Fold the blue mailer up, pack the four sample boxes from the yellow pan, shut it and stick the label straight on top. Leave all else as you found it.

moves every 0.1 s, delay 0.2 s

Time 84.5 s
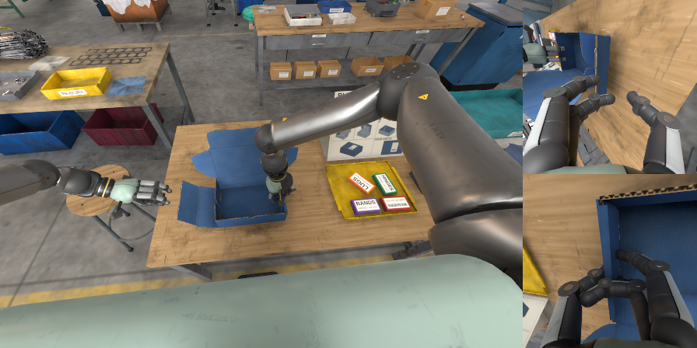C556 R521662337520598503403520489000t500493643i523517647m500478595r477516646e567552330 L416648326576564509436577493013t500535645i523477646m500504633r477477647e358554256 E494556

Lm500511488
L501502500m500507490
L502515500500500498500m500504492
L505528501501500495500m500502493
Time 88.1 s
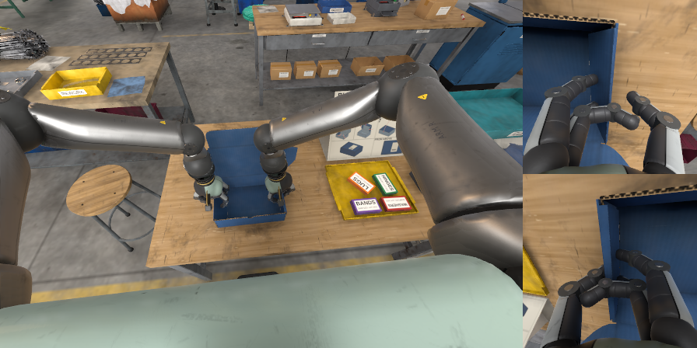C556 R520662337520598503403520489000t500493643i523517647m500478595r477516646e566552330 L457660331500600501401500489000t500535645i523475649m500522599r477476645e400550308 E494556

Lt500474494i500513499m500499499r500509501
Lt500475492i500516497m500498498r500518494
Lt500479492m500498497
Lt500478491i500512497
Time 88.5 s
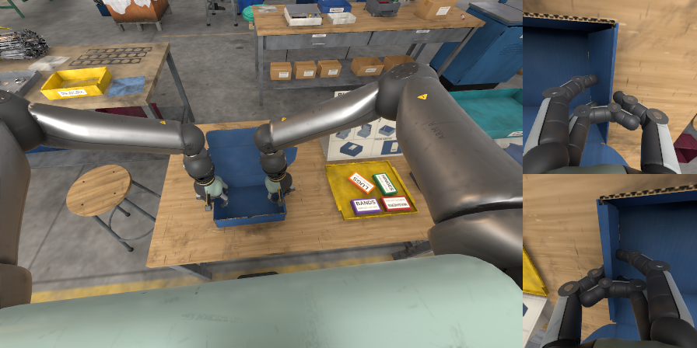C556 R520662337520598503403520489000t500493643i523517647m500478595r477516646e566552330 L457660331500600501401500489000t500510641i523477648m500522597r477478646e400550308 E494556

Lt500478489m500499500r500513495
Lt500478489m500501502
Li500514496r500516494
hold
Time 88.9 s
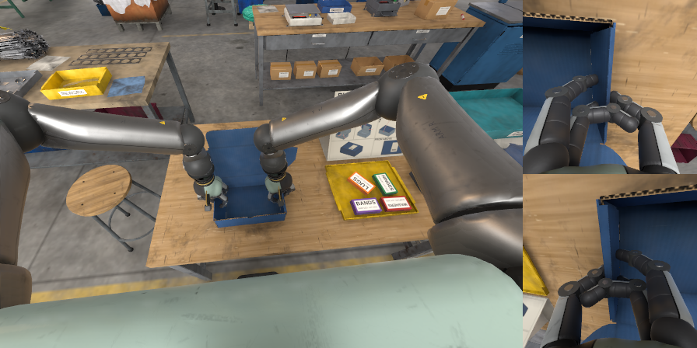C556 R520662337520598503403520489000t500493643i523517647m500478595r477516646e567552330 L457660331500600501401500489000t500505641i523475649m500520596r477477646e400550308 E494556

hold
L500506500499500502500
L498509499499500504500
L498511499499500505500m500502502e514503508
L497513499499500505500m500503503
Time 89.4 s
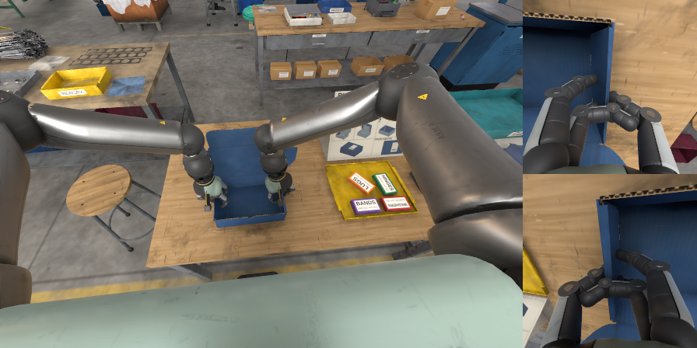C556 R520662337520598504403520489000t500493643i523517647m500479595r477516646e567552330 L457660331498600501401498489000t500505641i523475648m500520596r477477646e401550309 E494556

L497514499499499506500m500504502
L497515499498499507500m500504502
L497516499498500507500m500505501
L497517499498500507500
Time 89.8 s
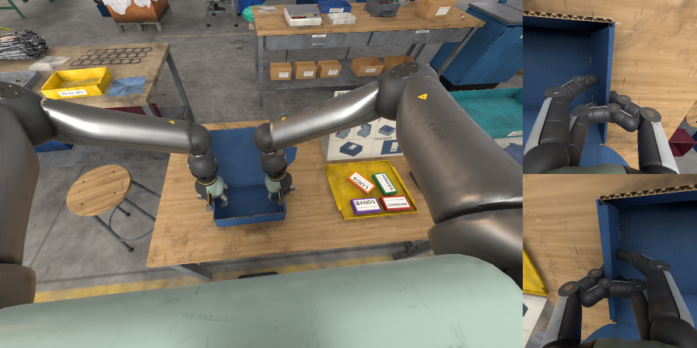C556 R520662338520598504403520489000t500493643i523517647m500479595r477516646e566552331 L456660331491600501401491489000t500505641i523475648m500521596r477477645e406549312 E494556

L497517499498499507500
L497518499498499506500
L497518499499500506500m500500502
L497518499499500505500m500500504
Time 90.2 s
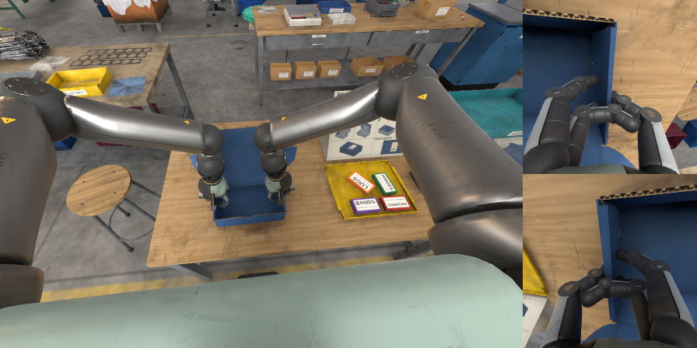C556 R520662338520598504403520489000t500493643i523517647m500478595r477516646e566552331 L456660332483598499402483489000t500505641i523477648m500522595r477479645e413549315 E494556

L497518499498499505500m500500507
L498518499498499504500m500500506
L498518499498500503500
L497517499498500503500m500501505
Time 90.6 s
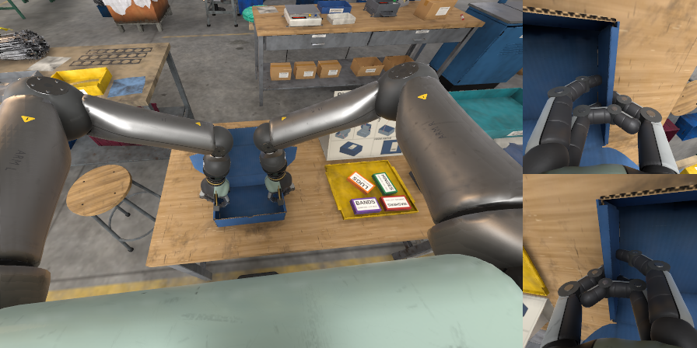C556 R520662338520598504403520489000t500493643i523517647m500478595r477516646e566552331 L456661332476597499404476489000t500505641i523481647m500522594r477482644e418550317 E494556

hold
L497516499499499501500
hold
hold
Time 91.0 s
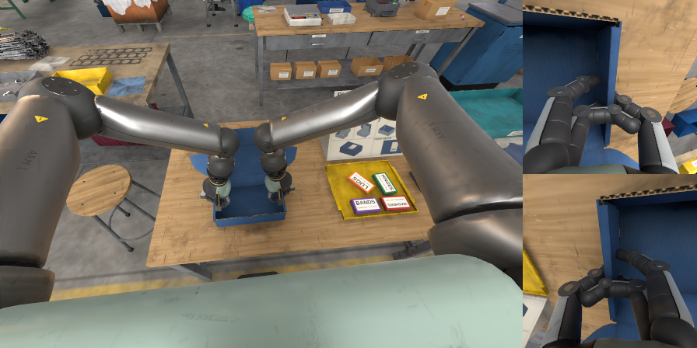C556 R520662338520598504403520489000t500493643i523517647m500479595r477516646e566552331 L456661332473596499404473490000t500505641i523480647m500522594r477482644e420550317 E494556

hold
Lt500510500i500488500m500501506r500489500
Lt500514499r500491499
Lt500511496i500488500r500491498
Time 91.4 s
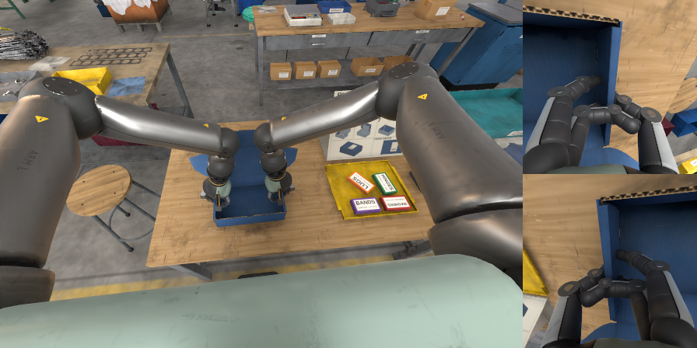C556 R520662338520598504403520489000t500493643i523517647m500478595r477516646e566552331 L456661332473596499404473490000t500507641i523479647m500522594r477482644e420550317 E494556

Lt500515498i500491500m500497510r500489499
Lt500516501i500497500m500494514r500491500
Lt500512503i500501500m500494514r500494501
Li500502500
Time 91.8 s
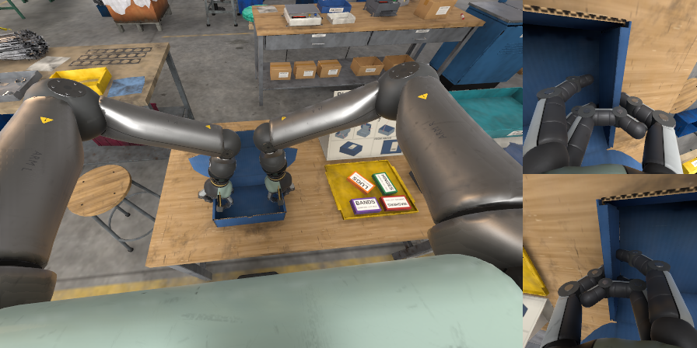C556 R520661337519598504403520489000t500493643i523517647m500479595r477516646e566552331 L457662331472596499404472490000t500523640i523467647m500526589r477469642e421551317 E494556

Lt500502502
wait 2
Rt500492500i500512500m500499505r500511500
Rt500486498i500510499r500510499
Rt500489496i500510499r500509498
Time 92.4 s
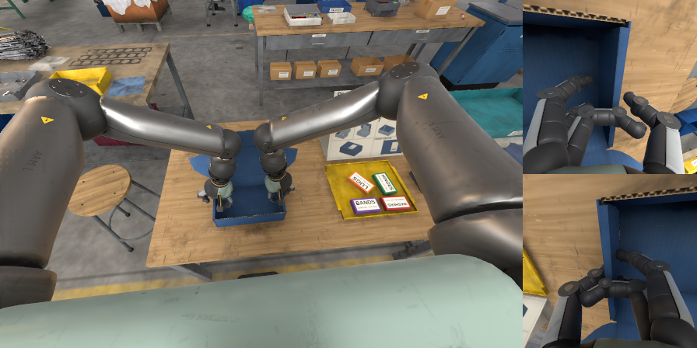C556 R520662337519598503403520489000t500492643i523518646m500478594r477517646e566552331 L457662331472596499404472490000t500529643i523468647m500526590r477466643e421551317 E494556

Rt500488496i500511500m500502508r500512500
Rt500482501i500507501m500505513r500509501
Rt500486503i500504501m500506513r500506501 Lm500494514
Rt500492503
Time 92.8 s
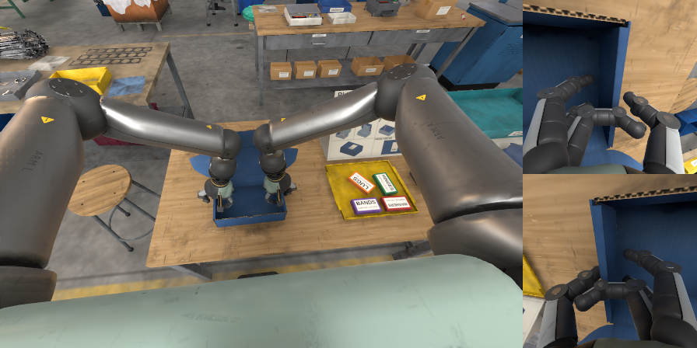C556 R519662337519598503403519488000t500477640i523531646m500475591r477530645e566552330 L457662331472596499404472490000t500529643i523468647m500525590r477466643e422551317 E494556

Rm500506514
hold
Rt500500501m500506514
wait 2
R504499500499501503500 L494500499499499492500
R505488500498501506500 L495487499500499485500
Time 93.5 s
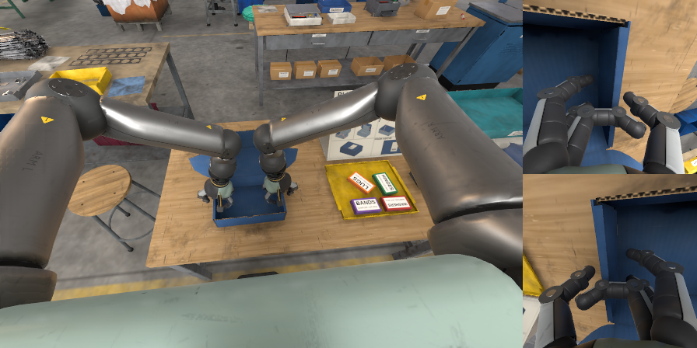C556 R519662337519598503403519488000t500469644i523532647m500475592r477532645e566552330 L457662331472596499404472490000t500529643i523468647m500525590r477466643e421551317 E494556

R505472500498500510500m500507512 L495471499501500483500m500494513e448480480
R507459498498500513500m500503502 L494458497502500484500t500501501m500497504r500500501e451474476
R520464498499501511500t500498501m500498495r500500501 L482463493501500489500t500503501i500499500m500501496r500501502e453478473
R535477499499500506500m500496492 L468477491500500495500t500504502m500502493r500501503
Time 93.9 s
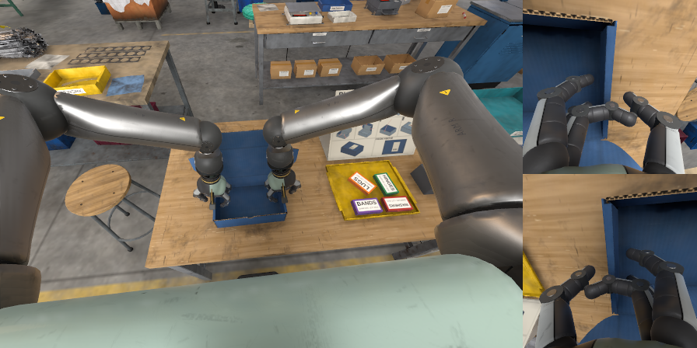C556 R522653336508600501401508488000t500469644i523532647m500482606r477532645e583544325 L457653329492600500401492489000t500529643i523468647m500519605r477466643e401542306 E494556

R544488501t500498501i500501500m500497493r500500501 L457488491i500499499m500503494
R549494502m500498496 L451493491
R551495501t500499500e540493475 L449495490
R547494500t500499500 L453495489t500501500e471497468
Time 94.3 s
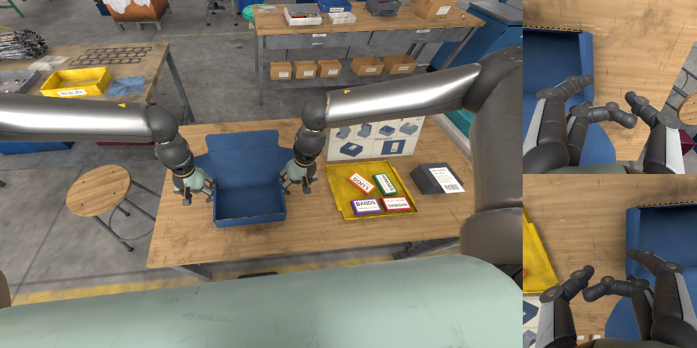C556 R537644337500600500401500488000t500467645i523532647m500479599r477533646e603541317 L441644327499600501401500489000t500533644i523468647m500521599r477467646e382539294 E494556

R528496499 L472497492
R510499499 L491498497
hold
L500501501
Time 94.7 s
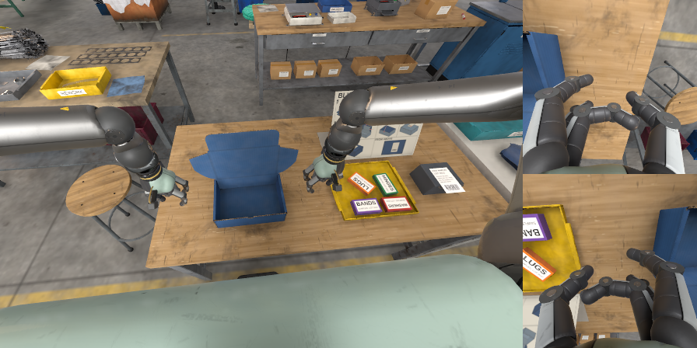C556 R553642337499600500401499488000t500466645i523533647m500478598r477532647e614539310 L426642324500600501401500489000t500534645i523467646m500522598r477467646e374538285 E494556

hold
R500500498
L500499497
R501500497 L500499497
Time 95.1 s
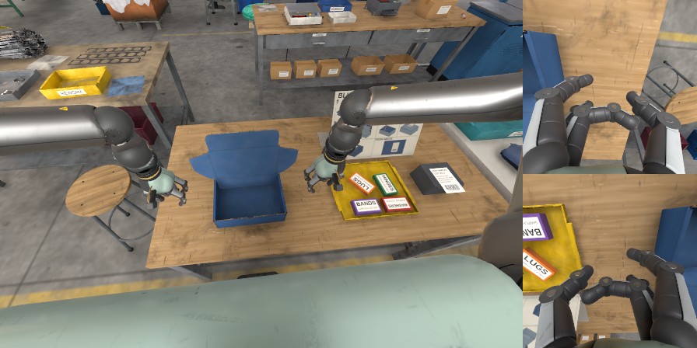C556 R553643337500600500401500489000t500466645i523533647m500478598r477532647e613539309 L425643324499600500401499489000t500534645i523467646m500522598r477467646e374538284 E494556

hold
L500500499
hold
hold
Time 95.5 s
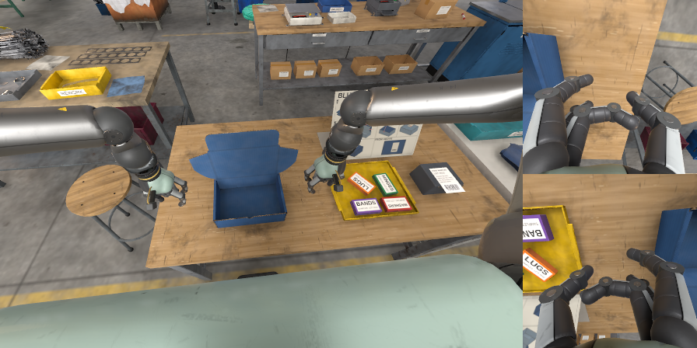C556 R553643337500600500401500489000t500466645i523533647m500478598r477532647e614539309 L425642323499600500401499489000t500534645i523467646m500522598r477467646e374538284 E494556

Lt500502501i500498501m500499505r500498501
Lt500512504i500488503m500488528r500488503
Lt500523504i500478503m500452550r500479503
Lt500533501i500466500m500420544r500467500
Lt500530497i500470497m500424522r500470497
Lt500520497m500451502
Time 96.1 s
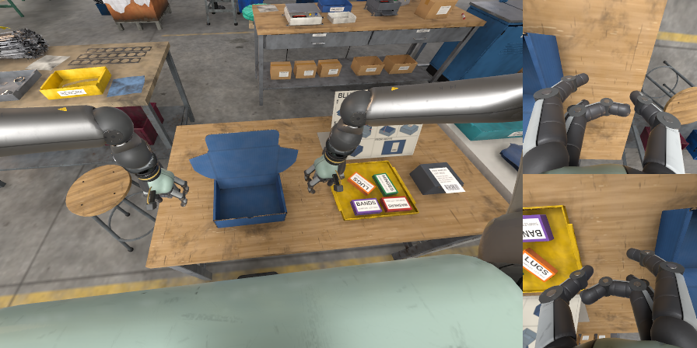C556 R553643337500600500401500489000t500466645i523533647m500478598r477532647e614539309 L425642323499600500401499489033t500549649i523452650m500498638r477452650e374538284 E494556

Lt500512497m500472495
Li500497499
hold
Rt500498501i500502501m500501505r500502501
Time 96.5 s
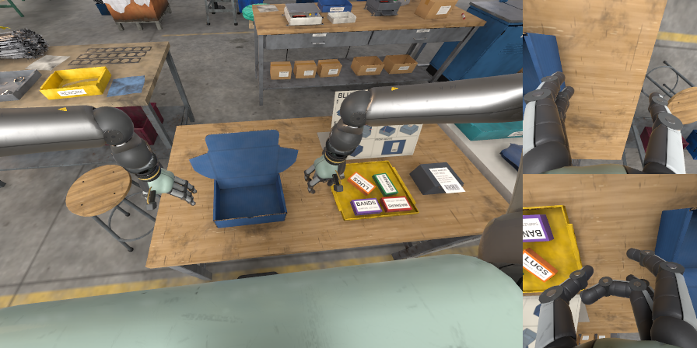C556 R553643337500600500401500489000t500466645i523533647m500478598r477532647e614539309 L425642323499600500401499489125t500574646i523427647m500431648r477427647e374538284 E494556

Rt500488504i500512503m500512528r500512503 Lm500499499
Rt500477504i500524503m500548550r500524503
Rt500467501i500535500m500580545r500535500
Rt500470498i500526498m500576523r500526498
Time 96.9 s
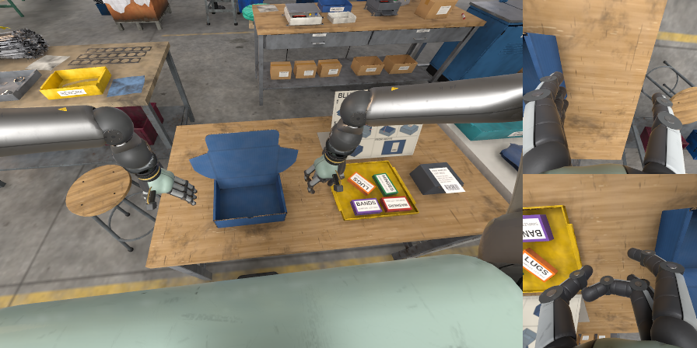C556 R553643337500600500401500489006t500460647i523540649m500483615r477539649e614539309 L425642323499600500401499489126t500576645i523427646m500426647r477427646e374538284 E494556

Ri500518496r500518496
Rt500488496m500528494
hold
hold
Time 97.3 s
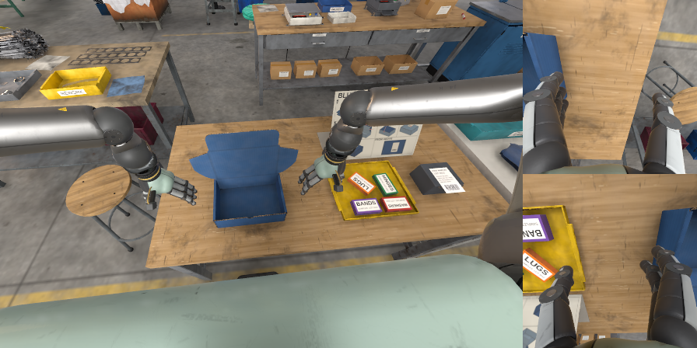C556 R553643337500600500401500489117t500428647i523571648m500563650r477571647e614539309 L425642323499600500401499489126t500576645i523427646m500426646r477427646e374538284 E494556

R526505508500493500500t500502499i500497500m500499499r500497500
R552512516500485500500t500506500i500493500m500493500r500493500
R561514518500482500500t500509500i500490500m500490500r500490500
R562514519500481500500t500510500i500490500m500490500r500489500
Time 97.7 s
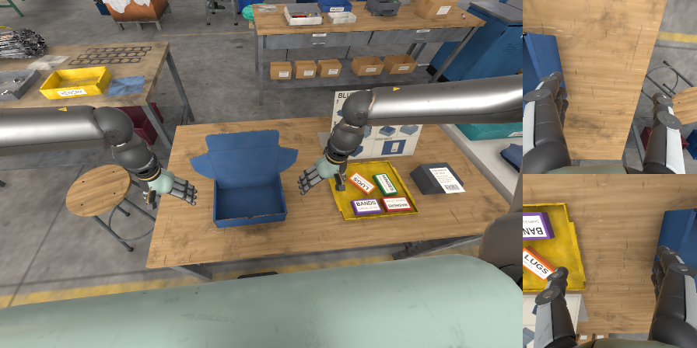C556 R561644340500600500402500481126t500427645i523571647m500571647r477571647e620541304 L426643323500600500401500489126t500576645i523427646m500426646r477426646e374538284 E494556

R561514519500482500500t500509500i500490500m500490499r500489500e518512481
R560514519500482499500t500508500i500489500m500490500r500489500e513510486
R559513519500482499500t500506500i500489500m500490500r500489500
R555512518501482499500t500506500i500489500m500490500r500489500e504509495
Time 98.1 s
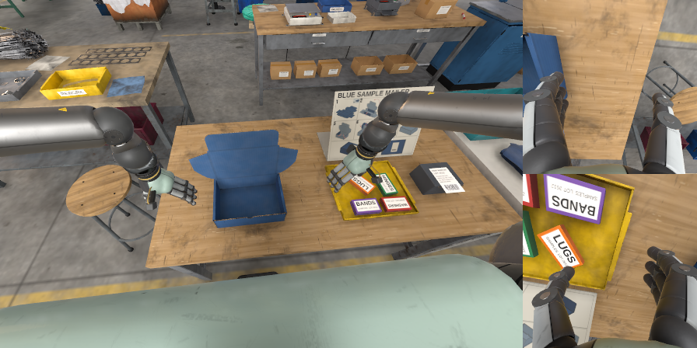C556 R587651348499600499411499455102t500438645i523558647m500558647r477557647e627546295 L425643323499600500401499489126t500576645i523427646m500426646r477426646e373538284 E494556

R533506510501489499500t500507500i500496500m500491500r500495500e501509498
R512502502t500508500i500496500m500496500r500495500
Rt500509499i500496500m500497500
Rt500501500i500498500
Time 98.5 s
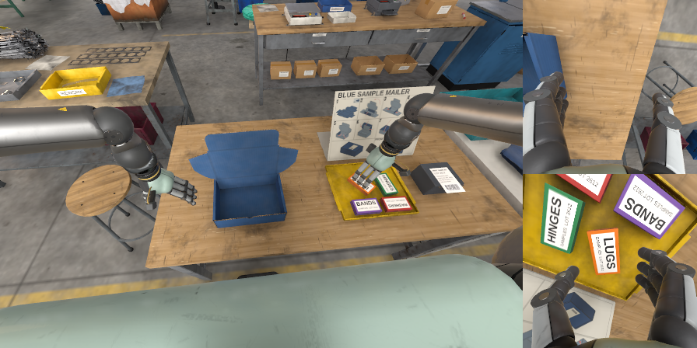C556 R606655354500600499422499438084t500445646i523548647m500547647r477547647e629548293 L425642323499600500401499489126t500576645i523427646m500426646r477426646e373538284 E494556

R498498499t500512499i500491499m500491499r500491499
Rt500500499i500499500m500499500r500499500
R498498500t500503500m500501500r500502500
R498498500
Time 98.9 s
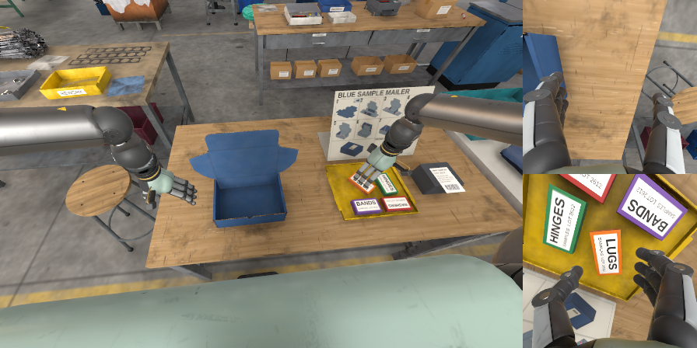C556 R606655355500600500422500438071t500453645i523542646m500542647r477541646e629548293 L425642323499600500401499489126t500576645i523427646m500426646r477426646e373538284 E494556

Rt500501500r500502500
hold
hold
R502517500500499500500
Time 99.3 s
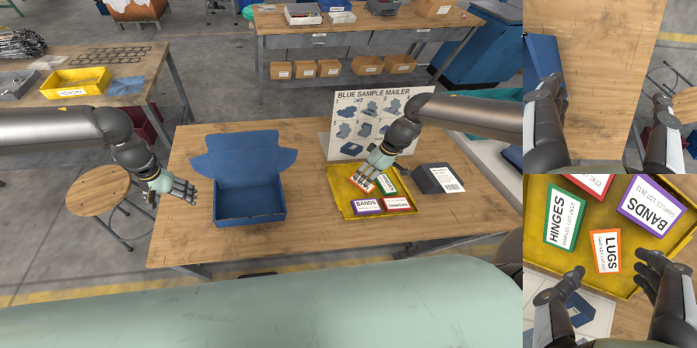C556 R606655355500600500422500438073t500453645i523544647m500544647r477544647e629548294 L425642323499600500401499489126t500576645i523427646m500426646r477426646e373538284 E494556

R503535500
R503536499
R501527500
R499514499
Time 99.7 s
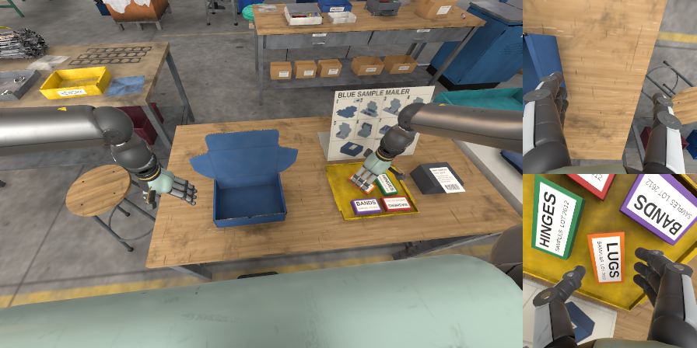C556 R607666355500600499422500437073t500454645i523544647m500544647r477544647e626553297 L425642323499600500401499489126t500576645i523427646m500426646r477426646e373538284 E494556

R499503498
hold
hold
hold
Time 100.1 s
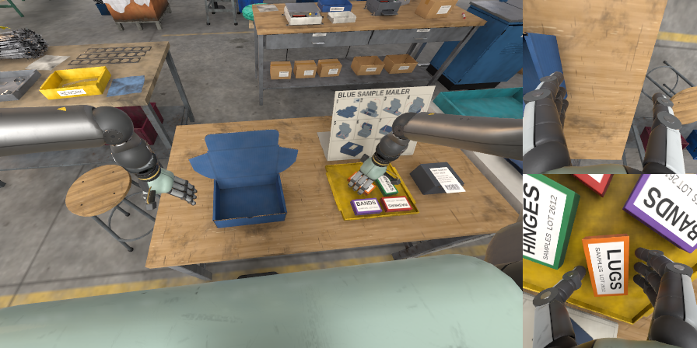C556 R607670355500600500422500437073t500454645i523544647m500544647r477544647e626555298 L425642323499600500401499489126t500576645i523427646m500426646r477426646e373538284 E494556

hold
hold
R500499499
hold
R500499499
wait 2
R500500499t500503500i500497500m500497500r500496500
R500501499t500505500i500495500m500495500r500495500
Rr500495500
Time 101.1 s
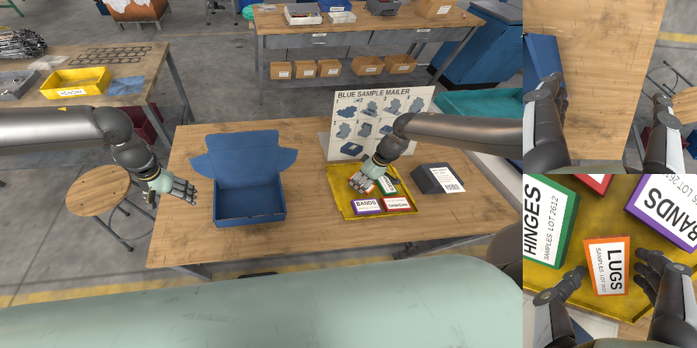C556 R607670355500600500422500437073t500454645i523544647m500544647r477544647e626555297 L425642323499600500401499489126t500576645i523427646m500426646r477426646e373538284 E494556

Rt500505500i500495500m500495500r500495500
Rt500505500i500495500m500495500r500495500
Rt500505500i500495500m500495500r500495500
Rt500505500i500495500m500495500r500495500
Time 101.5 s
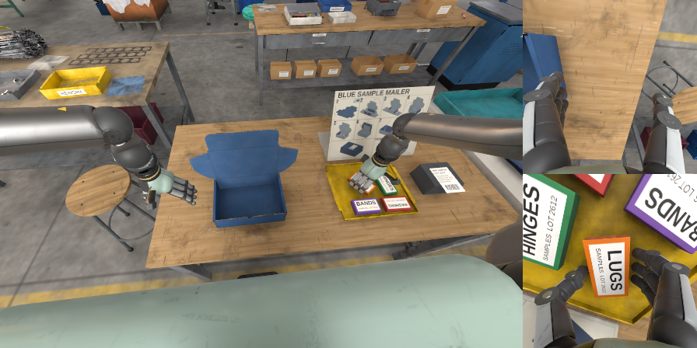C556 R607671355500600500422500437063t500459645i523539647m500539647r477539647e626555298 L425642323499600500401499489126t500576645i523427646m500426646r477426646e373538284 E494556

Rt500505500i500495500m500495500r500495500
Rt500499500i500499500m500495500r500495500
R500500499t500503500i500498500m500499500r500499500
Rt500510498i500495499m500496499r500496499
Rt500517497i500492499m500494499r500494499
Rt500518496i500491498m500492498r500492498
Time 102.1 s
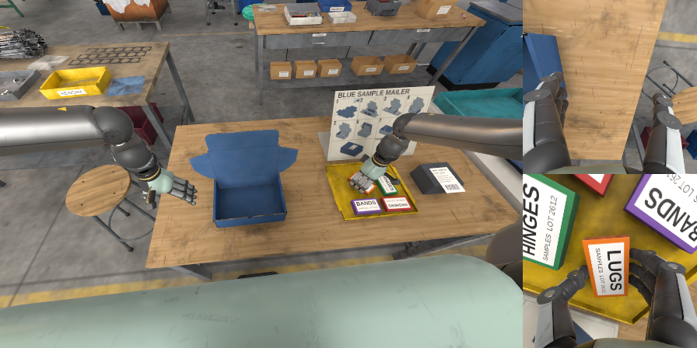C556 R607671355500600500422500437054t500463645i523534647m500534647r477534646e626555298 L425642323499600500401499489126t500576645i523427646m500426646r477426646e373538284 E494556

Rt500518496i500490498m500491498r500491498
R499496499
R497477498r500491499
R493456497m500491499
R488449495e507478491
R480453492500502500500
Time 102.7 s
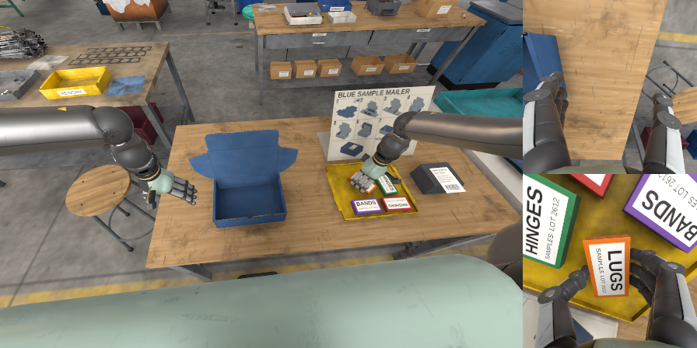C556 R606665355500600500422500437053t500464645i523534647m500534646r477534646e628551294 L425642323499600500401499489126t500576645i523427646m500426646r477426646e373538284 E494556

R463467488500507500500
R447480484500511500500
R439488482500512500500e487495517
R436490480499513500500e480495524
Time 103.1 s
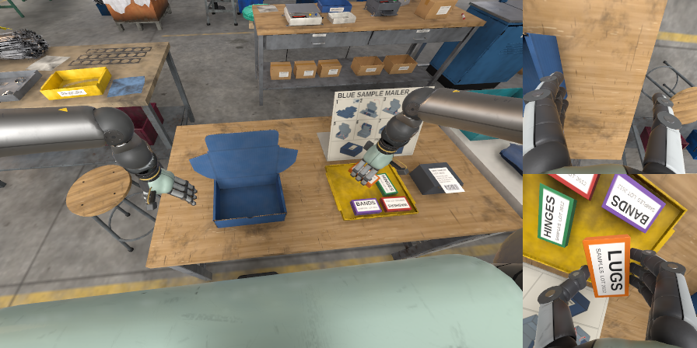C556 R594648351500600501418500443053t500464645i523534647m500534647r477534646e629546294 L425643323499600500401499489126t500576645i523427646m500426646r477426646e373538284 E494556

R435490479499513500500e478496526
R435490479500513501500e473497528
R435491481500513501500e467498531
R435494483500512501500e460499533
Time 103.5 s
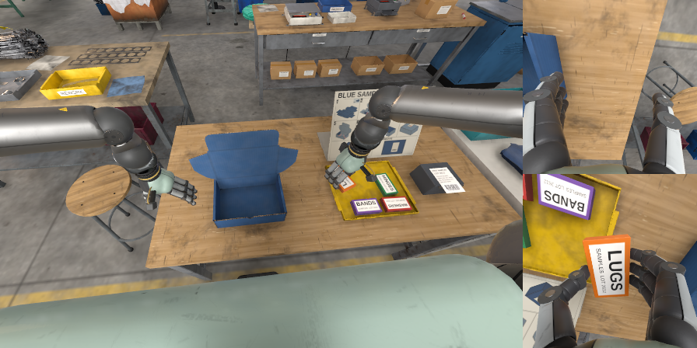C556 R566644342501600500408501460053t500464645i523534647m500534647r477534646e619544304 L425642323499600500401499489126t500576645i523427646m500426646r477426646e373537284 E494556

R434497487500509501500e451493534
R433498491500507500500e443491534
R433499493500505500500e440497530
R433501493500505501500e439504524
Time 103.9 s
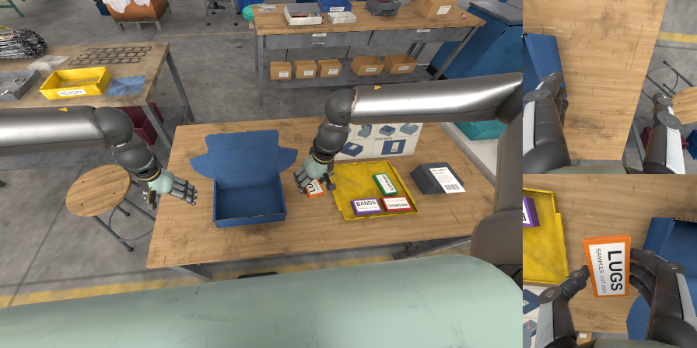C556 R537642336500600500403500475053t500464645i523534647m500534647r477534646e598541319 L425642323499600500401499489126t500576645i523427646m500426646r477426646e373537284 E494556

R434501494500505501500e436502518
R433501494500505501500e431495513
R434501495500505501500e434498508
R435503494501504501500e437506503
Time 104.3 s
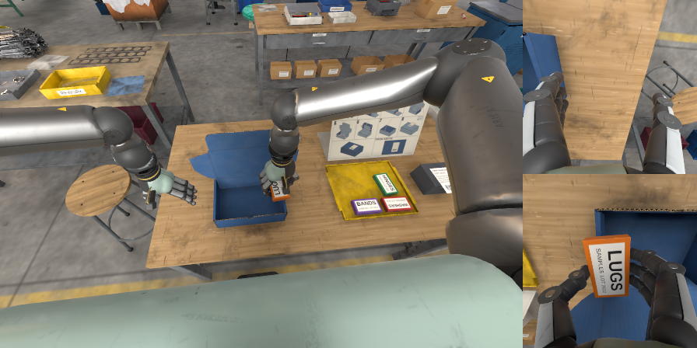C556 R507642334501600500402500482053t500464645i523534647m500534647r477534646e570540328 L425642323499600500401499489126t500576645i523427646m500426646r477426646e374537284 E494556

R446511494501503500500e446514499
R459517495500502500500e458517497
R479511498500501501500e479510498
R495503499
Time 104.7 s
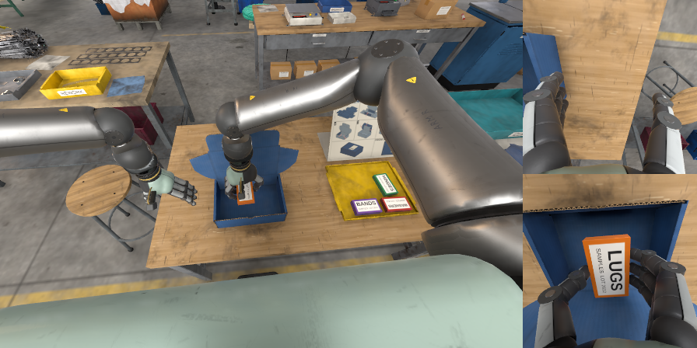C556 R481646332501600500401501488053t500464645i523534647m500534647r477534646e546545328 L426642323499600500401500489126t500576645i523427646m500426646r477426646e374538284 E494556

hold
hold
hold
hold
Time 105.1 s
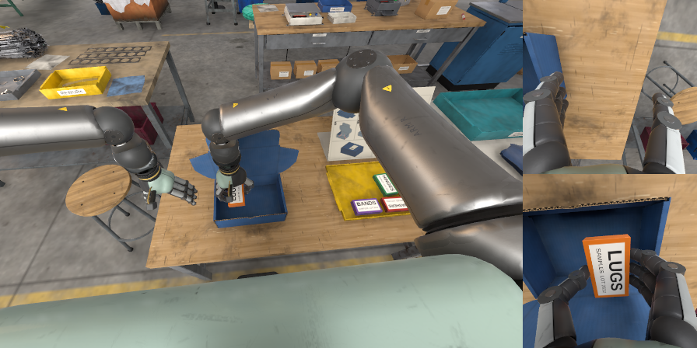C556 R478649331500600500401500489053t500464645i523534647m500534647r477534646e544546328 L426642323499600500401499489126t500576645i523427646m500426646r477426646e374538284 E494556

R501499499
hold
hold
R501517498
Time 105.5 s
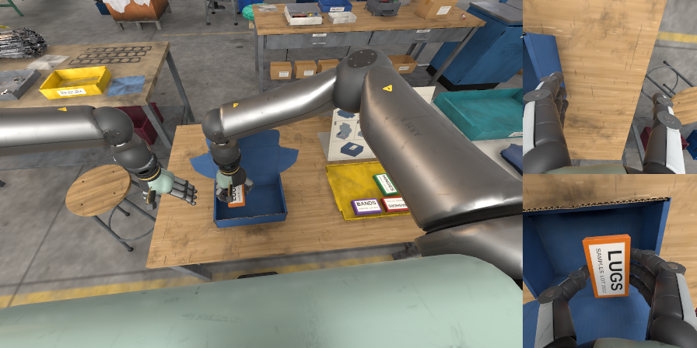C556 R478649331500600500401500489053t500464645i523534647m500534647r477534646e545546328 L426643323500600500401500489126t500576645i523427646m500426646r477426646e374538284 E494556

R500536498
R500542498
R501539499
R502530499
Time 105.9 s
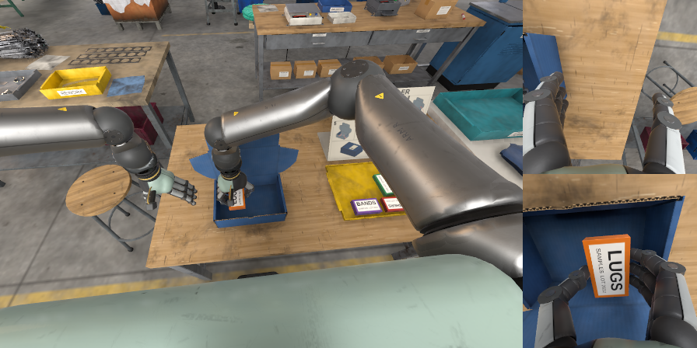C556 R477659331500600499401500489053t500464645i523534647m500534647r477534646e542555328 L426642323499600500401499489126t500576645i523427646m500426646r477426646e374538284 E494556

R502519499
R501508499e496503499
hold
hold
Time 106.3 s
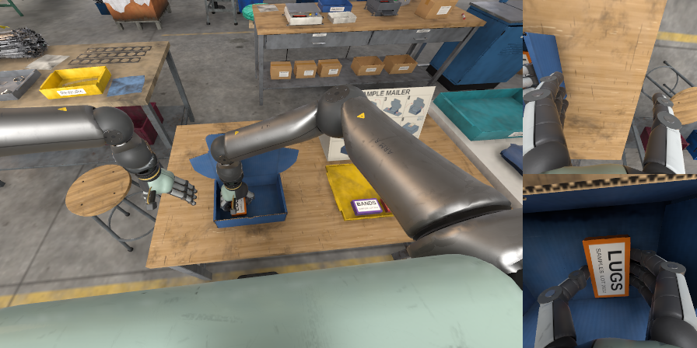C556 R478671331500600499401500489053t500464645i523534647m500534646r477534646e540561327 L426642323499600500401499489126t500576645i523427646m500426646r477426646e374538284 E494556

hold
Rt500513498i500493499m500493499r500493499
R501495499t500504500i500498500m500498500r500498500
R501476499t500499500i500501500m500501500r500501500
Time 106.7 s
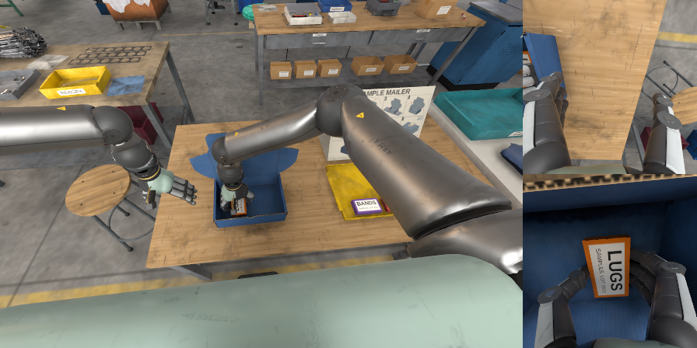C556 R477671331500600499401500489053t500463645i523534646m500534646r477534646e540560327 L426642323499600500401500489126t500576645i523427646m500426646r477426646e374537284 E494556

R500455499
R501446499i500501500m500501500r500501500
R505449499t500499500i500501500m500501500r500501500
R520462501t500497500i500504500m500504500r500504500e522474503
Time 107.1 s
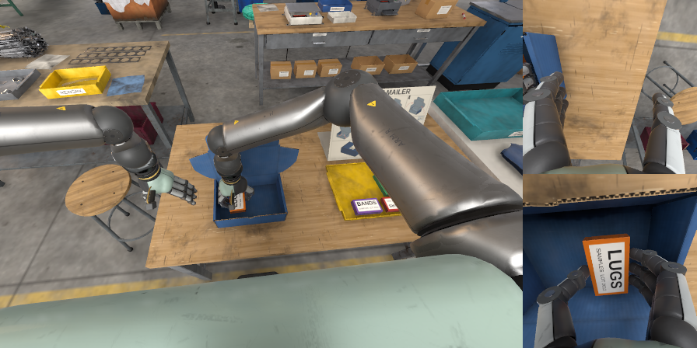C556 R478655331500600500401500489056t500462645i523535647m500535647r477535646e544550328 L426642323499600500401500489126t500576645i523427646m500426646r477426646e374537284 E494556

R539475503t500494500i500507500m500507500r500507500e536479503
R555488504t500493500i500508500m500508500r500508500e551488502
R564496504e559494499
R567498504e561496494
